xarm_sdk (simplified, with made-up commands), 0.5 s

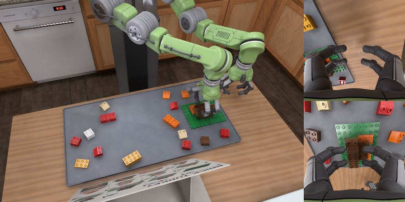R 505 197 64, 0 0 -100, -100 -6 0, 37, tips 18 -27 131, 18 26 131, -18 26 131, -18 -26 131. L 441 356 57, 0 0 -100, 25 97 0, 34, tips 18 25 130, 18 -25 131, -18 -25 131, -18 25 131. Base. Camera 1042 -136 806, -63 13 -76, 20 98 0
right.set_servo_cartesian([505.4, 196.7, 64.2, 180.0, 0.2, -86.8])
right.set_gripper_position(249)
right.move_thumb(18.4, -27.2, 130.7)
right.move_index(18.4, 25.7, 130.6)
right.move_middle(-18.4, 25.8, 130.7)
right.move_ring(-18.4, -26.1, 130.7)
left.set_servo_cartesian([441.2, 355.6, 57.3, -179.9, -0.1, 165.6])
left.set_gripper_position(228)
left.move_thumb(18.5, 25.0, 130.4)
left.move_index(18.4, -24.8, 130.8)
left.move_middle(-18.4, -25.1, 130.7)
left.move_ring(-18.4, 24.5, 131.0)
base.move(0.0, 0.0, 0.0)

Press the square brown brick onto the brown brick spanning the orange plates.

right.set_servo_cartesian([465.6, 64.4, 62.6, 180.1, -0.1, -105.4])
right.set_gripper_position(227)
right.move_thumb(18.4, -24.7, 130.1)
right.move_index(18.4, 25.1, 130.9)
right.move_middle(-18.4, 25.2, 131.0)
right.move_ring(-18.4, -24.8, 130.8)
left.set_servo_cartesian([521.7, 267.5, 70.9, -180.0, -0.1, 165.6])
left.move_thumb(18.4, 25.2, 130.4)
left.move_index(18.4, -24.5, 130.8)
left.move_middle(-18.4, -24.9, 130.6)
left.move_ring(-18.4, 24.6, 130.9)
base.move(0.1, 0.2, 0.0)
